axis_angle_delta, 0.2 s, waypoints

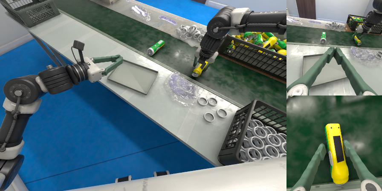R 710 -433 21, 28 -28 -92, -71 -70 0, 50. L 633 45 200, 59 -76 -28, -79 -61 -1, 0. Camera 213 -9 575, 51 -7 -86, -13 -99 0

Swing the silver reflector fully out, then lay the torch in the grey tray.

right position: 0.1 0.1 -0.1; rotation: 0.72 -0.69 0.00 5.0
left position: 0.0 0.0 0.0
